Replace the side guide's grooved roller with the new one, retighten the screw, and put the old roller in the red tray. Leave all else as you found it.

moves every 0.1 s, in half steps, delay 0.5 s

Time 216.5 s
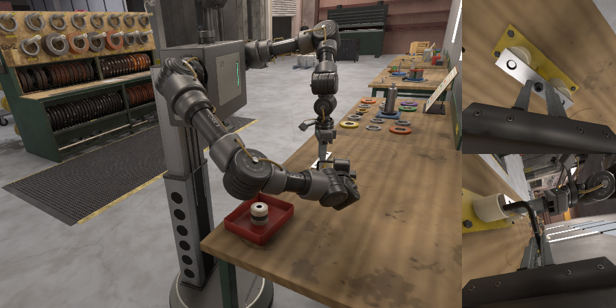C523 R592610479528500596500400500008e509580407 L587623513500600500508500600027e597512558

L500500500500380500500
L500500500500380500500
L499500501500382500500
L500498500501380499500
L500500500501380499500e505518507
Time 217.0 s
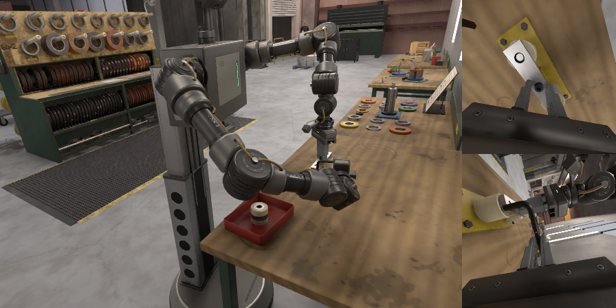C523 R592610479528500596500400500008e509580407 L587623513500600500469500595027e598514559

L499500499499380499500
L499500501499380499500
L499500501500380500500
L500500500500380500500
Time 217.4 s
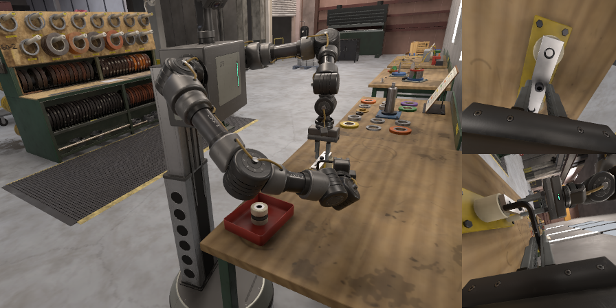C523 R592610479528500596500400500008e509580407 L587623513499600500413499550027e600519562

L500500500500380500500e503516506
L500498500500382500500
L500498500500382500500
Re501502499 L499502501500380500500e499502499
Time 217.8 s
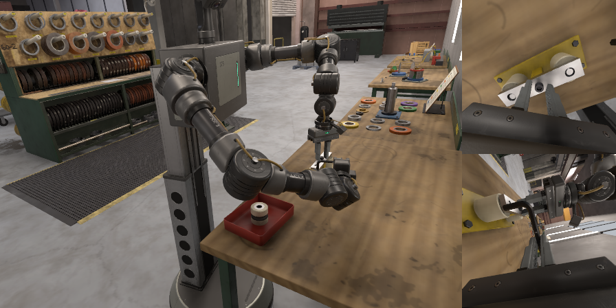C523 R592610479528500596500400500008e509580407 L587623513500600500405500469027e601524564

L500500500500380500500
Re500500497 L500498500500380500500e500500497
Re500500497 L497500500500378500500e500496497
L500500500500380500500
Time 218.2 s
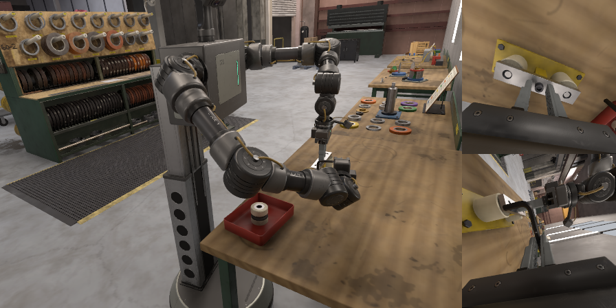C523 R592610479528500596500400500008e509579407 L587623513500600500468500405027e602527566

L500498500500382500500e501504501
L500500500500382500500e501496499
L500500500500380500500
Re503498500 L500500500500380500500e500496497
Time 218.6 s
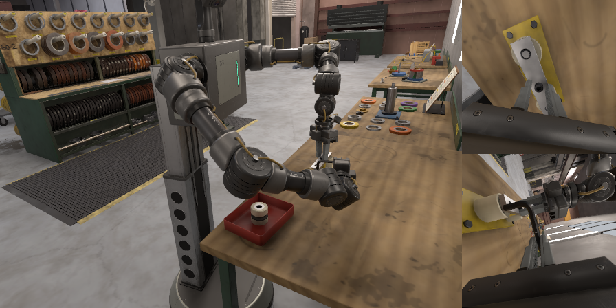C523 R592610479528500596500400500008e509579407 L587623513500600500540500408027e602529566

Re501500499 L499500501500378500500e499494499
L500498500500386500500
L497498500500420500500
L500500500500454500473
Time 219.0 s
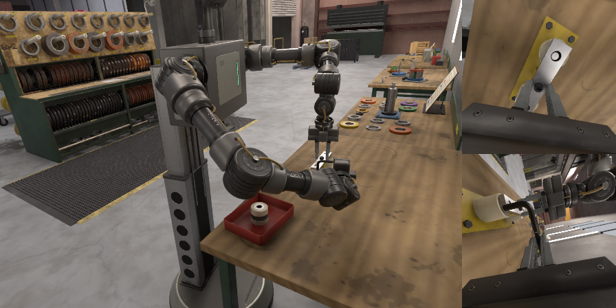C523 R592610479528500596500400500008e509579406 L587623513500600500597500477027e602528566

L501500501500480500500
L500500500
L500498500500498500500
hold
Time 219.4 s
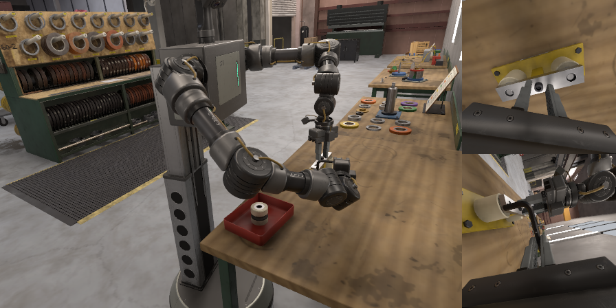C523 R592610479528500596500400500008e509579406 L587623513500600500588499547027e602528566

hold
L500500500500500500500
hold
hold
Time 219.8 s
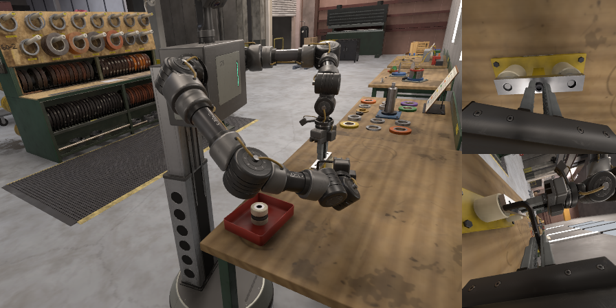C523 R592610479528500596500400500008e509579406 L587623513500600500576500565015e602530566

L500500500500546500500e500488497
L500500500500592500500
L500500500500620500500
L501500501500622500500e495476490
L501500501500620500500
L501500501500618500500
L501500501500618500500e495474490
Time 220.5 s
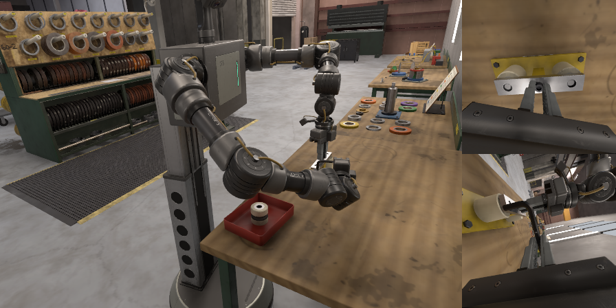C523 R592610479528500596500400500008e509579406 L587623513500600500581500558015e602529566

L501500501500622500500
L501500501500622500500
L501500501500618500500
L501500501500620500500e492474488
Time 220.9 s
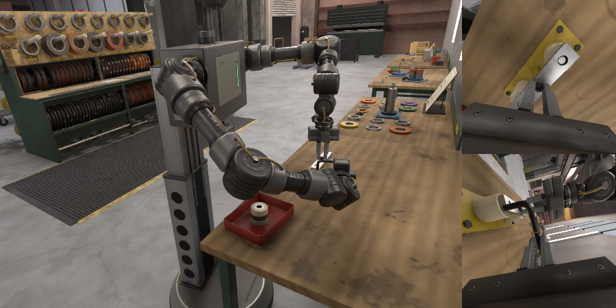C523 R592610479528500596500400500008e509579406 L587623513500600500598500479015e601525564

L501500501500620500500
L501500501501620499500
L501500501501618499500e489474482
L501500501500618500500e492484488
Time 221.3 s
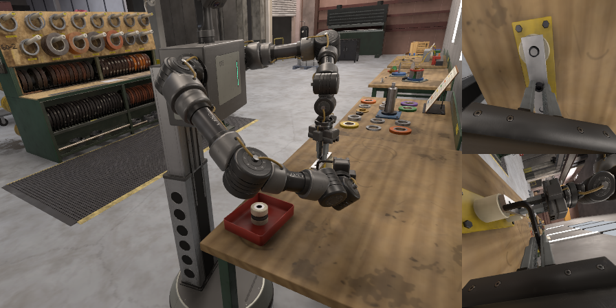C523 R592610479528500596500400500008e509579406 L587623513500600500550500414015e600520563

L501500501500620500500e499494499
L500500500500620500500
L500500500500618500500e501502501
L500500500500620500500
